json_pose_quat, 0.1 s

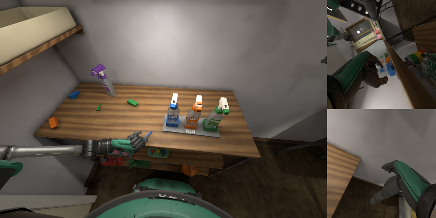R 490 -498 351, 0 0 -100, 99 -17 0, 96, tips 15 -12 123, 21 106 124, 4 106 125, -13 107 122, -28 104 102. L 346 141 45, 83 -52 -23, 51 86 -7, 18, tips 15 -24 125, 16 -71 126, 6 -43 74, -10 -40 66, -21 -39 60. Base. Camera 127 9 544, 62 8 -78, 11 -99 -1
{"right": {"position": [0.490, -0.498, 0.351], "rotation": [0.001, -0.766, -0.643, 0.001], "gripper": 0.096, "thumb": [0.015, -0.012, 0.123], "index": [0.021, 0.106, 0.124], "middle": [0.004, 0.106, 0.125], "ring": [-0.013, 0.107, 0.122], "little": [-0.028, 0.104, 0.102]}, "left": {"position": [0.346, 0.141, 0.045], "rotation": [0.591, 0.188, 0.760, -0.193], "gripper": 0.018, "thumb": [0.015, -0.024, 0.125], "index": [0.016, -0.071, 0.126], "middle": [0.006, -0.043, 0.074], "ring": [-0.010, -0.040, 0.066], "little": [-0.021, -0.039, 0.060]}, "base": [0.000, 0.000, 0.000]}

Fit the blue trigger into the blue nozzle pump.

{"right": {"position": [0.489, -0.498, 0.351]}, "left": {"position": [0.344, 0.140, 0.034], "rotation": [0.600, 0.234, 0.741, -0.189], "index": [0.015, -0.070, 0.126], "ring": [-0.010, -0.041, 0.066]}}
